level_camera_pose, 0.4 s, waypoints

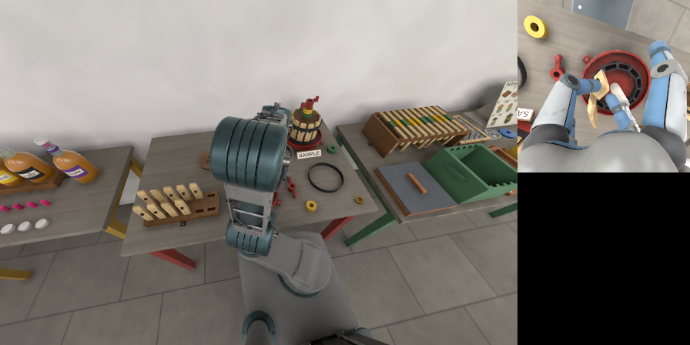R 43 584 386, -4 99 -11, -94 0 34, 18, tips 0 -19 156, 100 0 154, 0 18 157, -101 0 154. Base. Head -12 54. Camera 760, 0 81 59, 100 0 0
R511646347496599489406500534018t500500500i500500500m500500500r500500500 B500500500 E500500

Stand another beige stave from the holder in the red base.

R491640320494599489409499542023t500498501i523500485m500503500r477500484
